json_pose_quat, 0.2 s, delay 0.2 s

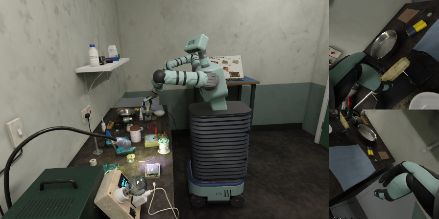R 451 -343 931, 0 0 -100, 93 37 0, 17, tips 13 25 105, 17 54 106, 3 55 105. L 536 9 824, 0 -2 -100, -100 -7 0, 16, tips 11 -24 104, 16 -52 105, 4 -53 106. Base. Camera 337 1473 1303, 4 -95 -32, -100 -3 -5
{"right": {"position": [0.451, -0.343, 0.931], "rotation": [0.001, -0.561, -0.828, -0.002], "gripper": 0.017, "thumb": [0.013, 0.025, 0.105], "index": [0.017, 0.054, 0.106], "middle": [0.003, 0.055, 0.105]}, "left": {"position": [0.536, 0.009, 0.824], "rotation": [0.009, 0.732, -0.681, 0.007], "gripper": 0.016, "thumb": [0.011, -0.024, 0.104], "index": [0.016, -0.052, 0.105], "middle": [0.004, -0.053, 0.106]}, "base": [0.000, 0.000, 0.000]}

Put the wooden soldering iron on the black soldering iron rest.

{"right": {"thumb": [0.013, 0.025, 0.104], "index": [0.017, 0.053, 0.105], "middle": [0.003, 0.054, 0.105]}, "left": {"position": [0.537, 0.005, 0.795], "rotation": [0.002, 0.743, -0.669, 0.005], "gripper": 0.002, "thumb": [0.013, -0.050, 0.094], "index": [0.016, -0.035, 0.098], "middle": [0.004, -0.044, 0.102]}}
